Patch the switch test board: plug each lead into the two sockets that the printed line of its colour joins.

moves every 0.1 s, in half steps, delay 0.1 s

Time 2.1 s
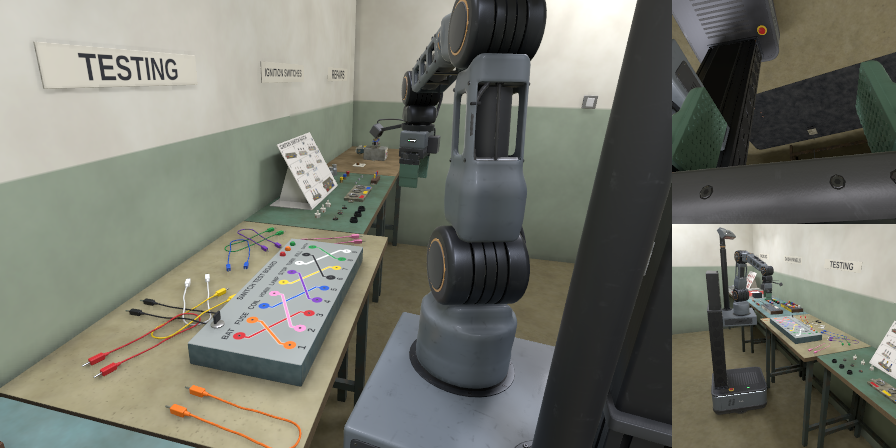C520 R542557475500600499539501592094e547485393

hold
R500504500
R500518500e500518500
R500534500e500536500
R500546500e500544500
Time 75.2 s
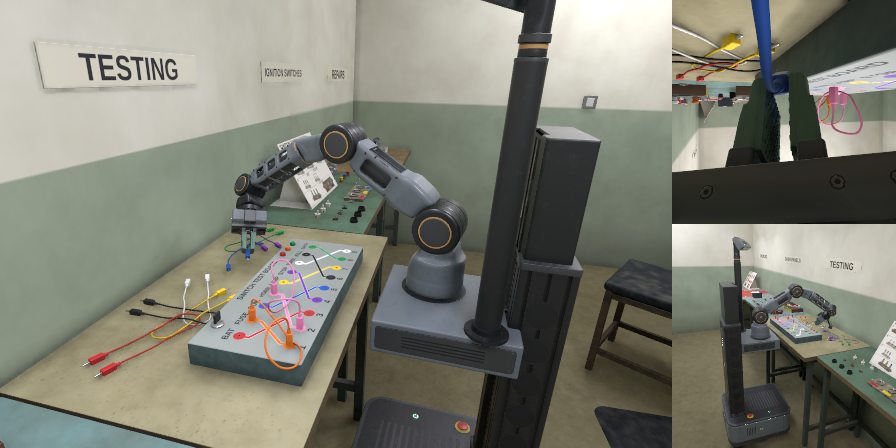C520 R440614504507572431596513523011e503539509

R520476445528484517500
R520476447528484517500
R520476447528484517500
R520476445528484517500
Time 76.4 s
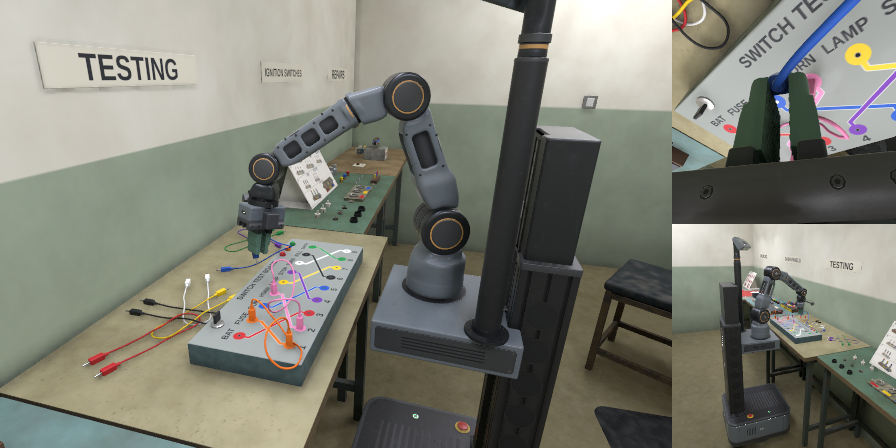C520 R453599469486598490572517567011e534510479

R518490448528486517500
R519498450526484517500
R517514452526484517500
R517528450528484517500
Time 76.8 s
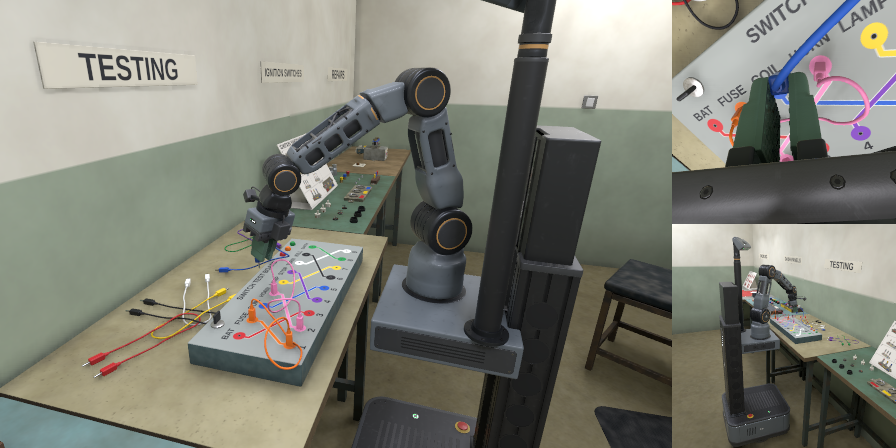C520 R457598458472596508561511578011e542507475

R517542450530484517500
R515550454526486517500
R511550469518490514500
R506544481511494509500
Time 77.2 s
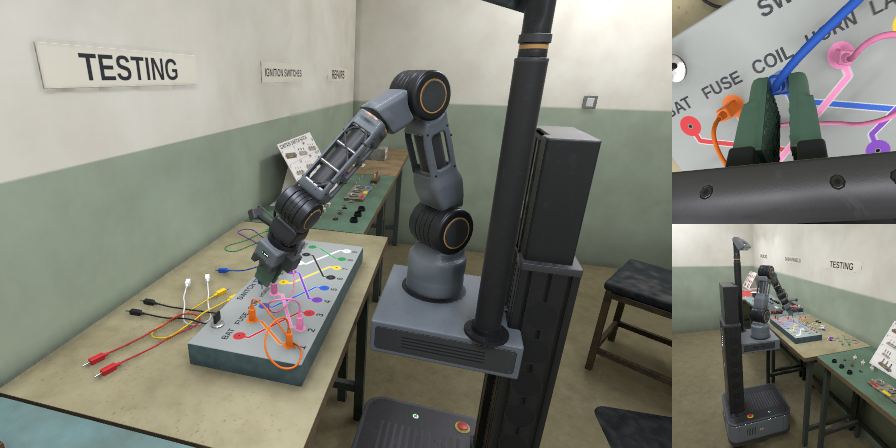C520 R461609447458588524550501586011e538509467

R503526492
hold
hold
hold
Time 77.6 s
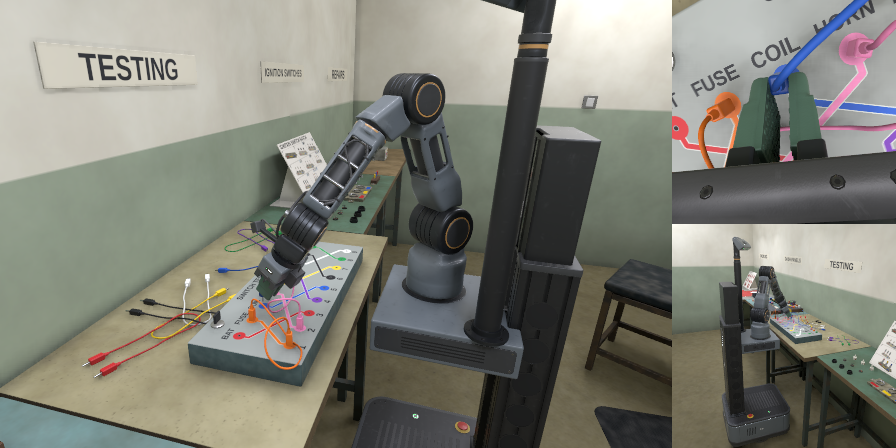C520 R462612446456586525549500587011e537510465

hold
hold
R498498502
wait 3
R502502500
R504506498
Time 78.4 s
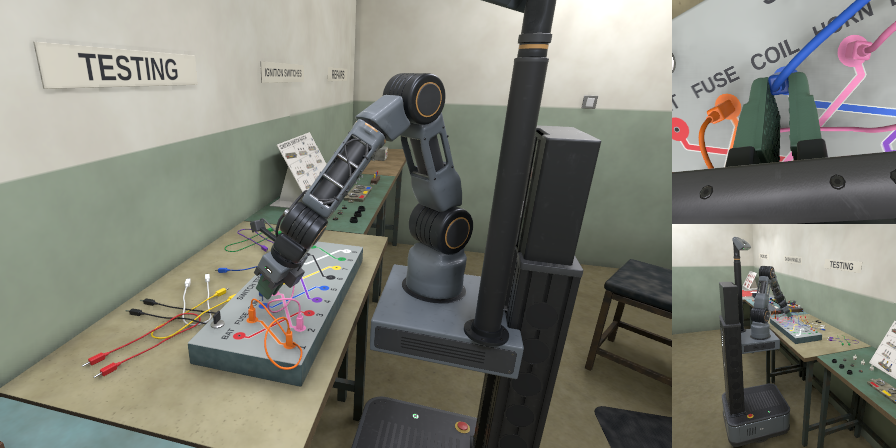C520 R462612446456586525550500587011e537510465

R504510496
R504510498500500502500
R502510500
R500510500
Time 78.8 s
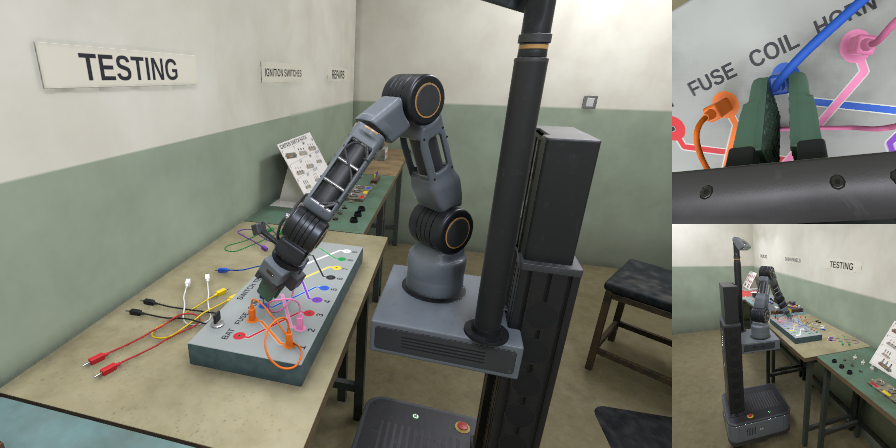C520 R462614446456586525549500587011e536510465

R500512500
R500512500
R500512500
R500514500
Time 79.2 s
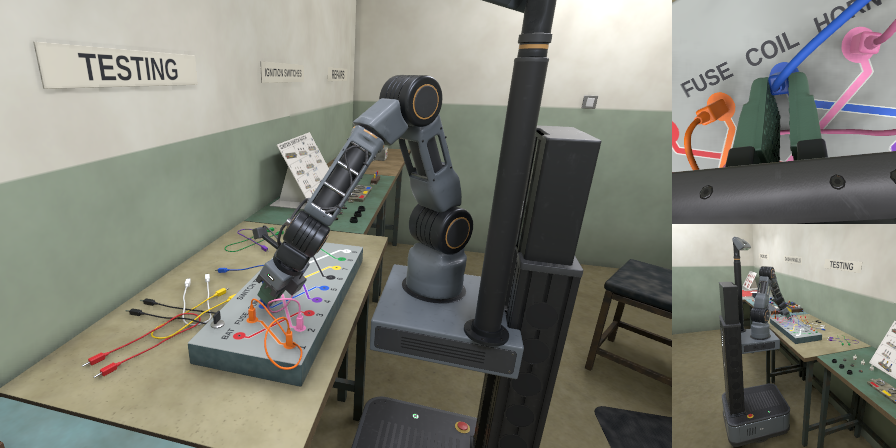C520 R463616446455586525550500587011e534511464

R500514500
R500516500
R498518500
R498520500
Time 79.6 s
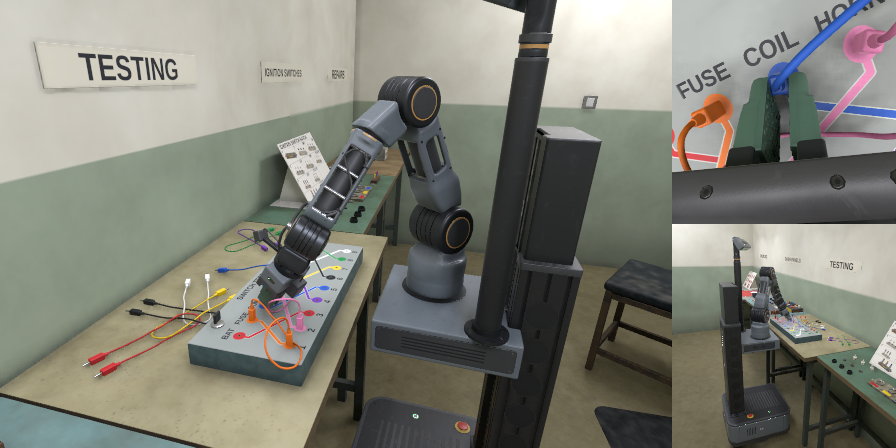C520 R463618446455586525550500587011e533512463

R500520500500498498500
R500524500
R498502500500500500500
R498502500500500496500
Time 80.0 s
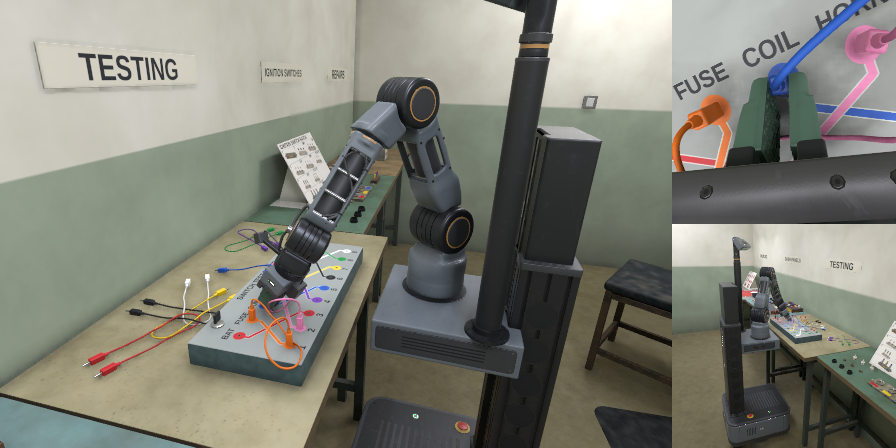C520 R462619446454585526549500587011e533512462

hold
hold
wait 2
R500502500498500498518
hold
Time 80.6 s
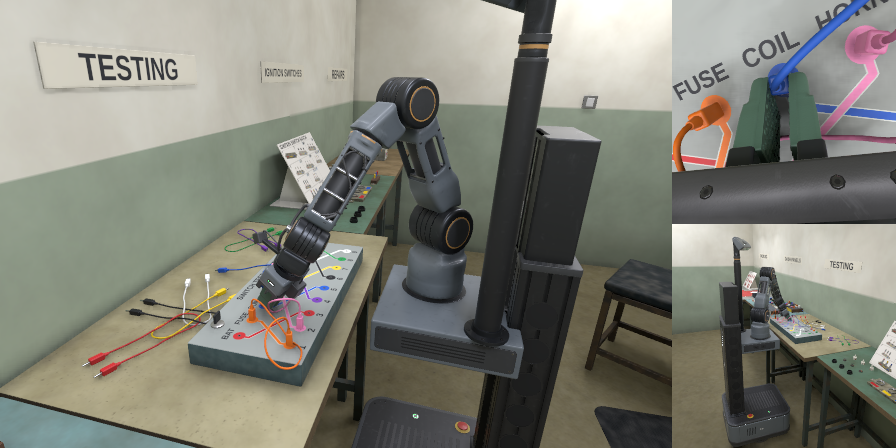C520 R462618446455586526549500587011e533512463

hold
hold
hold
R500500502
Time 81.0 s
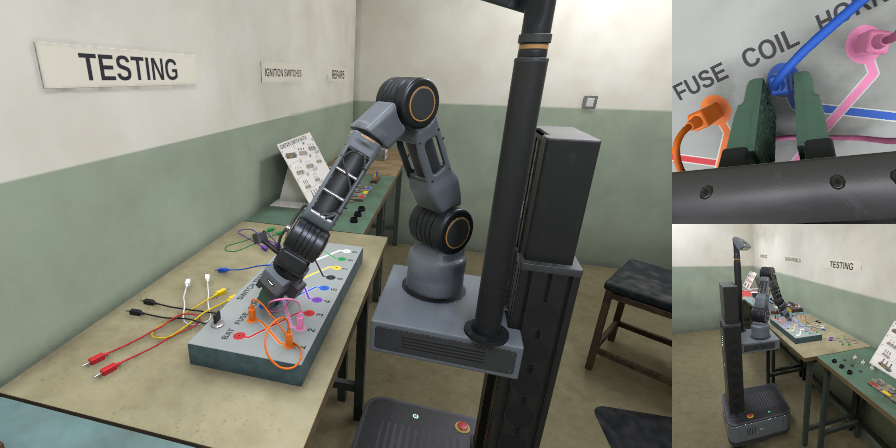C520 R462619446456586525549500587026e533512463

R500498502
R504474498
R510442495
R517414492
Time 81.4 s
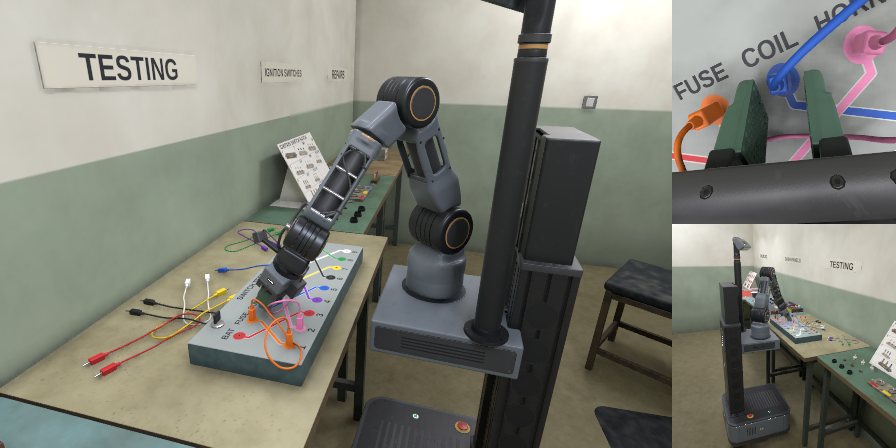C520 R463617446456586525549500587029e535511464

R519402492
R517394492502498500500
R515394494504496498500
R507422507508488497500
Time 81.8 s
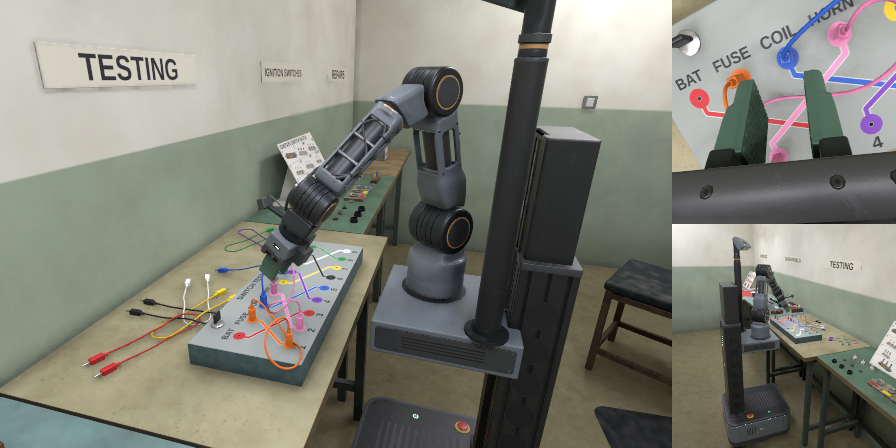C520 R466596444455586525549500587029e548506471

R496458523516476498500
R485486532520470498500
R483500532520470498500
R484508534522470496500
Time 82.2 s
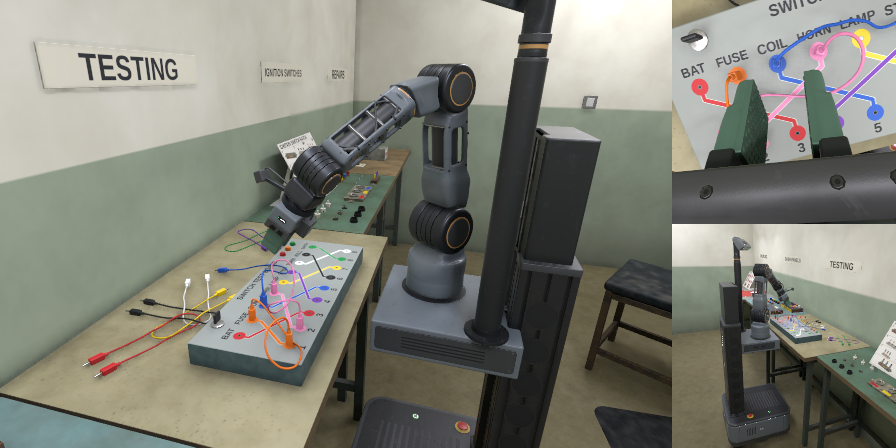C520 R465585448452584526531488594029e554505476

R483512532522470496500
R481512532522470498500
R482512534522470498500
R484512534522470496500
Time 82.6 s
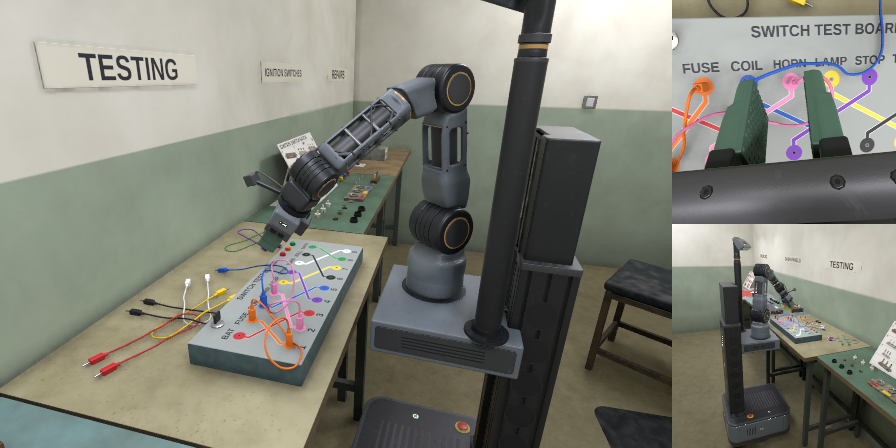C520 R462587455448581528511474596029e554505476

R481512532524470495500
R481510532524470495500
R481510532521472494500
R481510532521472494500
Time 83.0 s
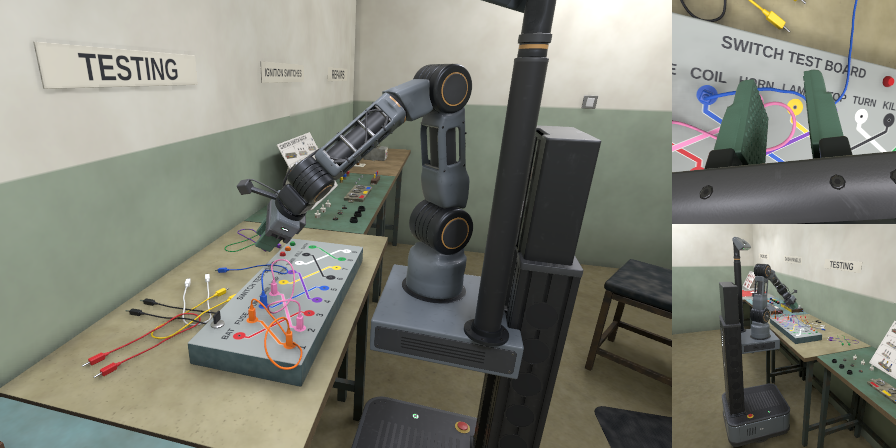C520 R458589462445578529488458590029e552505476

R481510532524472495500
R481510532524472495500
R479510532523472493500
R479510530523472493500
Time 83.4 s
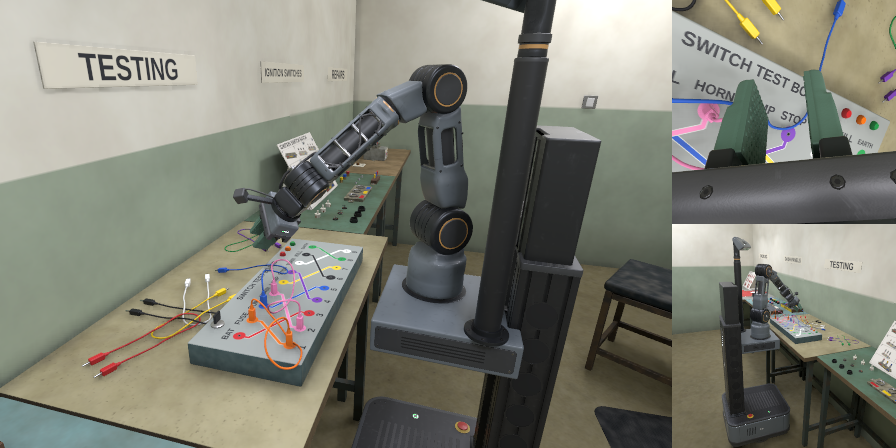C520 R454592469442576530467445577029e550506476

R479510530525472493500
R481512530525472493500
R479512528524474495500
R479512528523474493500
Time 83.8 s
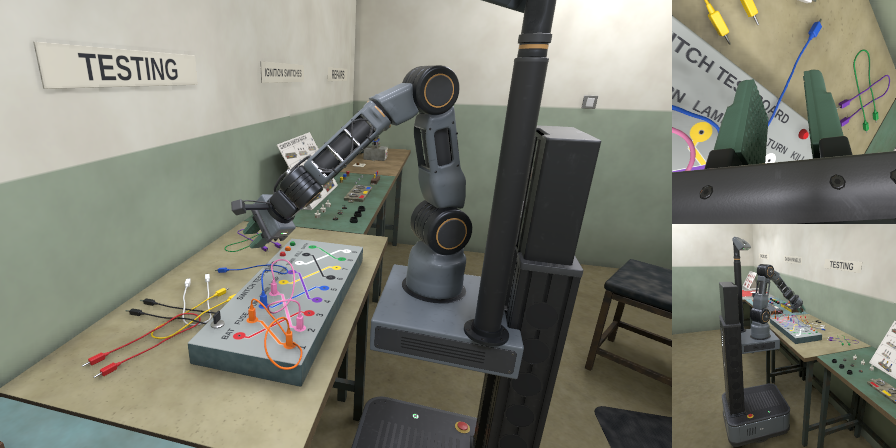C520 R449594476439573530448434553029e545507476

R479512528525474493500
R479514528525474493500
R479516528525474493500
R479516528525474491500
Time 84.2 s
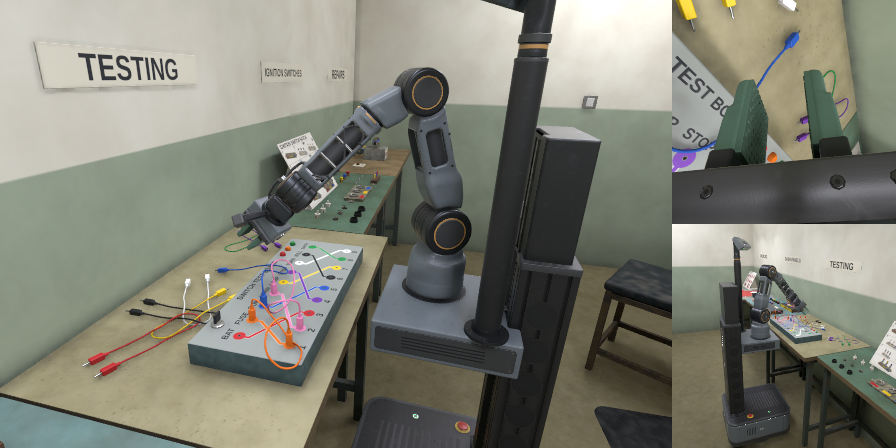C520 R444597482436571531437429531029e541507477

R479516526525474491500
R479516526525474493500
R479514524523474493500
R479514526525474491500
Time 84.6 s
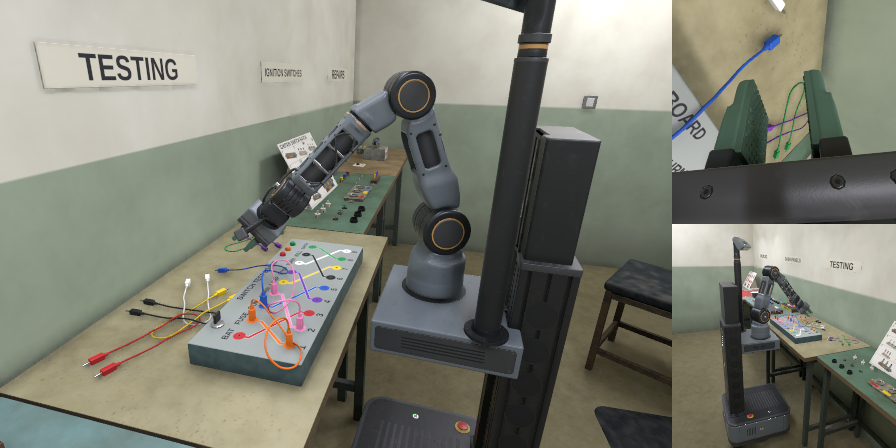C520 R439601489434568531428430500029e534510478

R479516526525476491500
R479516524525476491500
R479516524527476491500
R478516522527474491500
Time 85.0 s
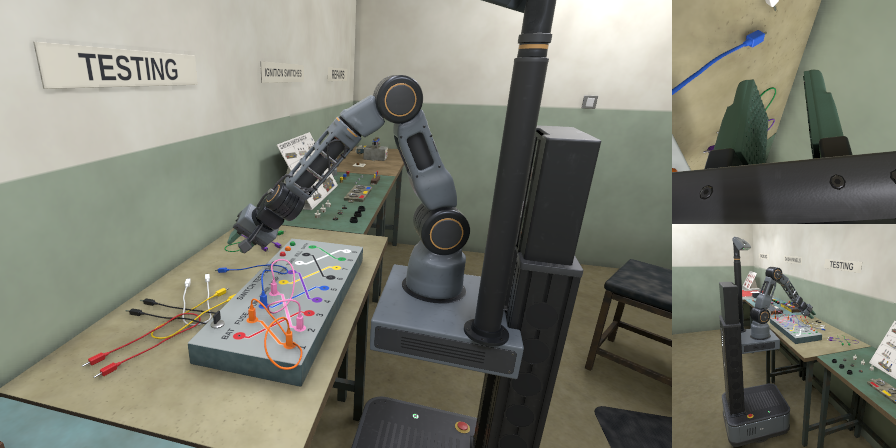C520 R434605494433567531426438474029e528512480

R478516522525474491500
R478516522525476489500
R480516522525476489500
R480518522527476491500
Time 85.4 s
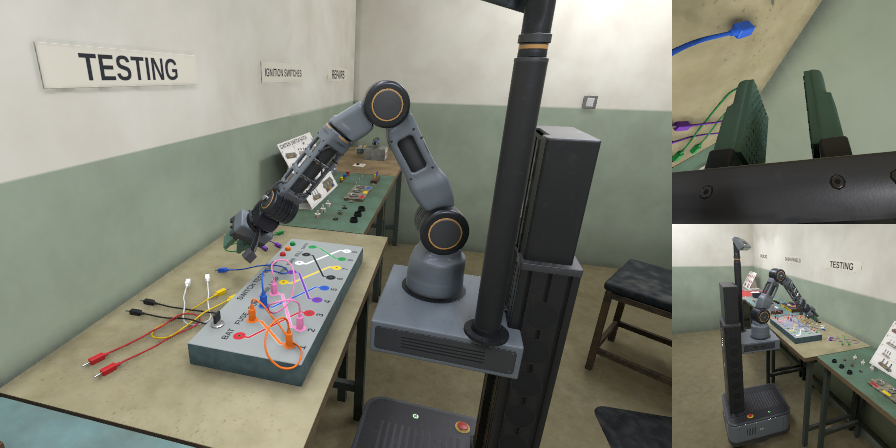C520 R430608499432566531429450451029e524514481

R480518522527476491500
R478518522525476489500
R478518520525476489500
R480520520525476489500
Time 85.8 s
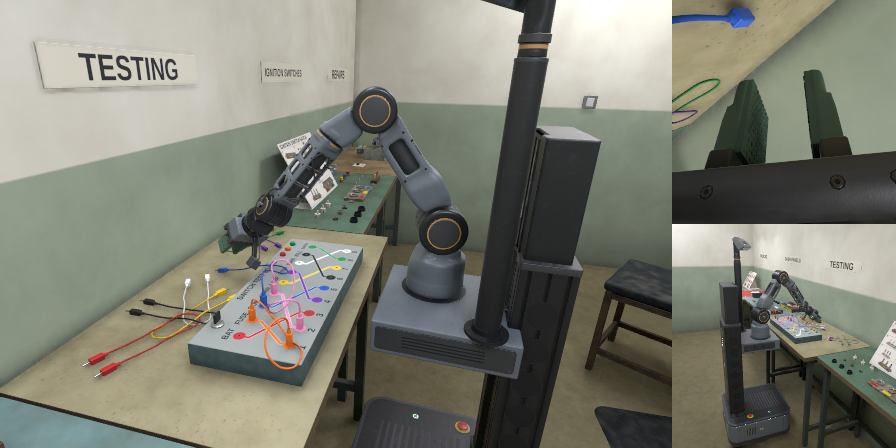C520 R425612504431565531437467430029e518518484

R480522520525476489500
R480526520527476489500
R480530520527476489500
R484536516521480492500
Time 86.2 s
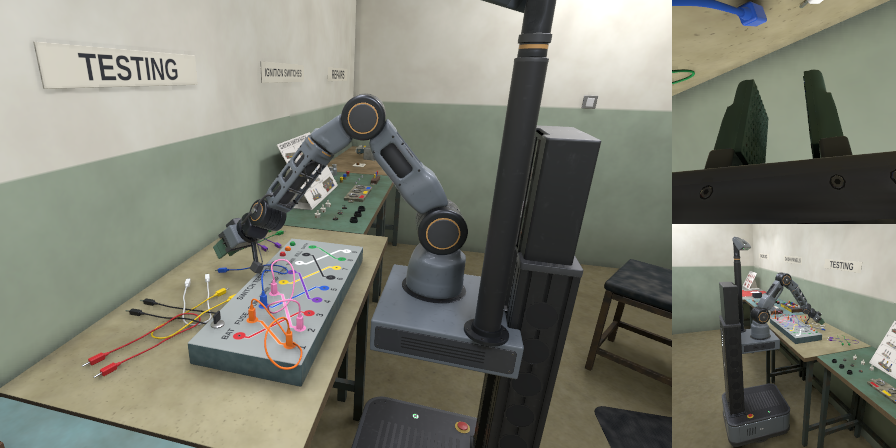C520 R420618508431565531452490413029e511523487

R489538511513486495500
R494526505508492497500
R498510502
hold
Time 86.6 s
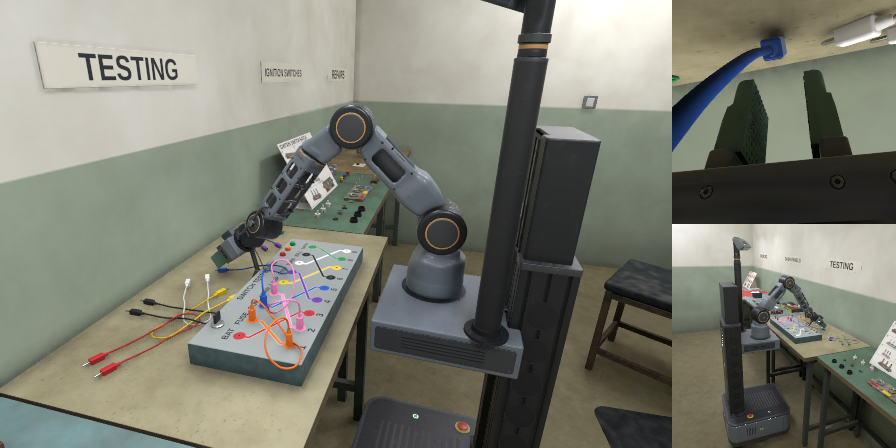C520 R418625511430565530460500408029e507527488

hold
R504510498500502498500
R506522495498504496500
R504528498
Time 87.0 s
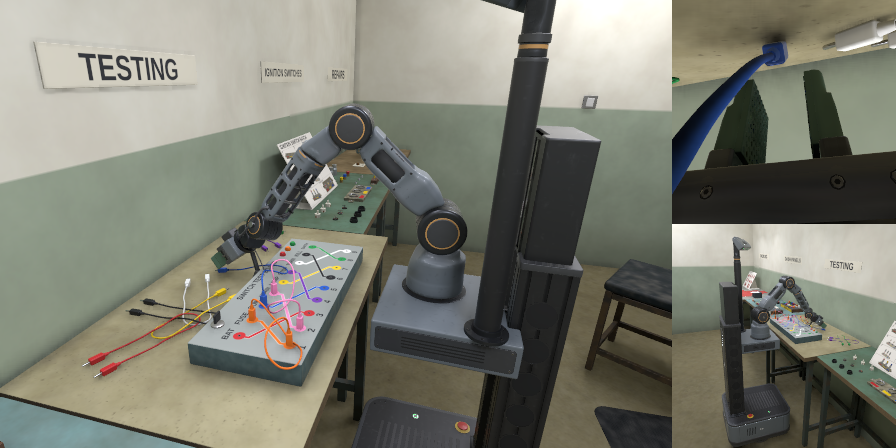C520 R419626511431565531460500408029e507527488

R500526500500500500500
R500514500
R500504498
hold
